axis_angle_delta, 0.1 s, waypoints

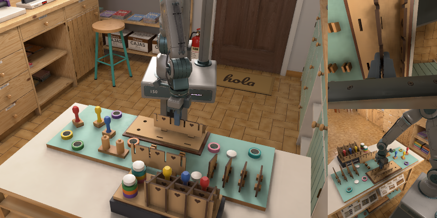R 456 75 896, 0 0 -100, -97 23 0, 4. Base. Camera 1424 162 1592, -83 -12 -55, -14 99 0

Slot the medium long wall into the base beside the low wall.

position: -0.1 0.0 -1.2; rotation: -0.93 0.23 -0.27 0.3; gripper: 0.0
base: 0.0 0.0 0.0
